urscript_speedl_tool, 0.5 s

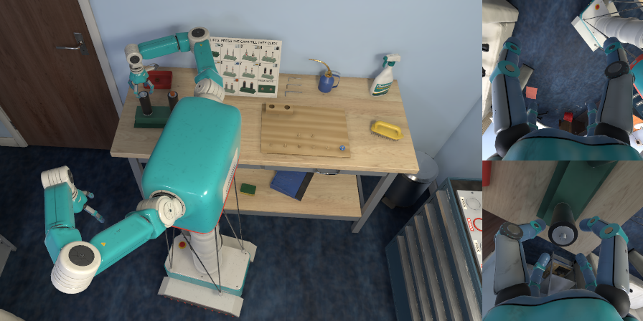R -429 1347 1315, 0 100 -1, -25 -1 -97, 65, tips 0 -39 123, 39 0 123, 0 39 123, -39 0 123. L -488 1160 570, -1 100 -1, 25 1 97, 126, tips 0 73 123, 73 0 123, 0 -73 123, -73 0 123. Base. Camera 1552, 2 83 56, 100 -3 0

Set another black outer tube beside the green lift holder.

speedl(in_tool([0.002, 0.000, 0.086, 0.00, 0.00, 0.00]), a=5) # right
rq_move(122) # right
set_thumb([0.000, -0.008, 0.002]) # right
set_index([0.012, 0.000, 0.002]) # right
set_middle([0.000, 0.012, 0.002]) # right
set_ring([-0.012, 0.000, 0.002]) # right
speedl(in_tool([0.000, 0.000, 0.000, 0.00, 0.00, 0.00]), a=5) # left
rq_move(0) # left
set_thumb([0.000, 0.000, 0.000]) # left
set_index([0.000, 0.000, 0.000]) # left
set_middle([0.000, 0.000, 0.000]) # left
set_ring([0.000, 0.000, 0.000]) # left
set_base([0.000, 0.000, 0.000])
